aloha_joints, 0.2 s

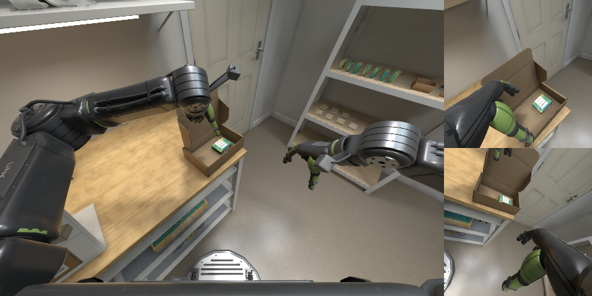R joints 61 77 -52 141 72 -77 43, 352 -238 1035, -8 -3 -100, 94 34 -8, 91, tips 15 -6 124, 24 100 126, 6 99 125, -10 40 66, -21 40 59. L joints 91 26 -76 112 55 -101 112, 498 39 1105, 14 -27 -95, -88 -48 1, 92, tips 15 7 125, 23 -100 126, 6 -100 125, -10 -40 66, -21 -39 60. Torso joints 454. Base. Head 0 48. Camera 102 -2 1422, 67 0 -74, 0 -100 0
[1.587, 0.451, -1.335, 1.950, 0.960, -1.771, 1.960, 0.95, 0.015, 0.007, 0.125, 0.023, -0.100, 0.126, 0.006, -0.100, 0.125, -0.010, -0.040, 0.066, -0.021, -0.039, 0.060, 1.063, 1.350, -0.903, 2.467, 1.254, -1.342, 0.745, 0.95, 0.015, -0.006, 0.124, 0.024, 0.100, 0.126, 0.006, 0.099, 0.125, -0.010, 0.040, 0.066, -0.021, 0.040, 0.059, 0.454, 0.000, 0.000, 0.000, -0.002, 0.837]

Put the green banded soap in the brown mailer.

[1.623, 0.580, -1.254, 2.062, 1.073, -1.794, 1.860, 0.95, 0.015, 0.006, 0.125, 0.023, -0.100, 0.126, 0.006, -0.100, 0.125, -0.010, -0.040, 0.066, -0.021, -0.039, 0.060, 1.063, 1.351, -0.903, 2.467, 1.253, -1.342, 0.744, 0.94, 0.015, -0.006, 0.124, 0.023, 0.099, 0.125, 0.006, 0.100, 0.125, -0.010, 0.040, 0.066, -0.021, 0.040, 0.059, 0.454, 0.000, 0.000, 0.000, -0.002, 0.836]
